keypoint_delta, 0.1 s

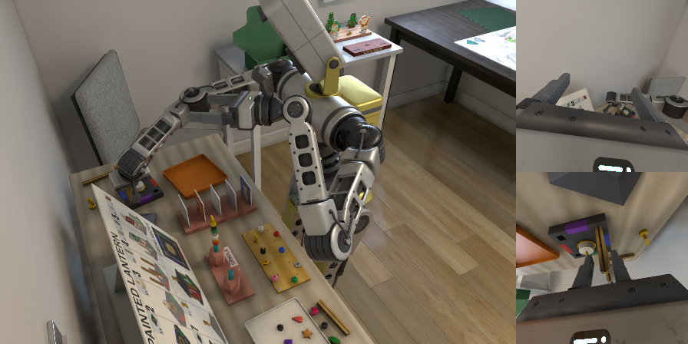R -434 902 1030, -33 82 47, -82 1 -57, 32. L -126 489 817, -98 7 21, 22 19 96, 110. Base. Camera 1003, -1 64 77, 100 1 0

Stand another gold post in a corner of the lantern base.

R500499499500500500500500500 L500500500 B500500500
